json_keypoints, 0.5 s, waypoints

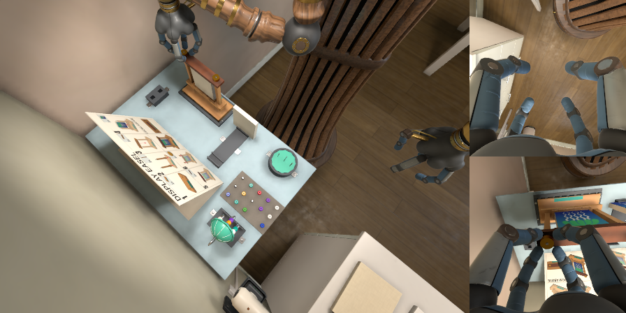R 222 -563 1058, 0 0 -100, 95 30 0, 33, tips 0 -26 179, 26 0 179, 0 26 179, -27 0 179. L 347 308 1013, 0 0 -100, -71 -71 0, 90, tips 0 55 179, 55 0 179, 0 -55 179, -54 0 179. Base. Camera 745 -161 1740, -28 -11 -95, -34 94 -1
{"right": {"points": [221.8, -562.3, 1177.8, 196.5, -570.8, 1057.9, 247.0, -554.6, 1057.8], "thumb": [0.0, -26.3, 179.2], "index": [26.3, -0.1, 178.7], "middle": [-0.2, 26.3, 179.0], "ring": [-26.6, 0.4, 179.3]}, "left": {"points": [346.7, 308.0, 1133.5, 308.0, 268.8, 1013.5, 385.6, 346.6, 1013.4], "thumb": [0.0, 54.8, 178.8], "index": [54.7, 0.0, 178.9], "middle": [0.0, -54.7, 178.9], "ring": [-54.3, 0.0, 179.1]}, "base": [0.0, 0.0, 0.000]}

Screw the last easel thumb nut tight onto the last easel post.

{"right": {"points": [221.2, -563.1, 1177.6, 201.2, -580.0, 1057.5, 241.7, -545.9, 1057.6], "thumb": [0.0, -26.6, 178.4], "index": [26.2, -0.5, 178.4], "middle": [-0.2, 26.2, 179.1], "ring": [-27.1, 0.5, 178.6]}, "left": {"points": [346.9, 307.6, 1134.0, 308.3, 268.5, 1014.0, 385.8, 346.4, 1014.0], "thumb": [0.0, 54.7, 178.8], "index": [54.8, 0.0, 179.2], "middle": [0.0, -54.7, 179.2], "ring": [-54.8, 0.0, 179.2]}, "base": [0.3, 0.0, 0.000]}
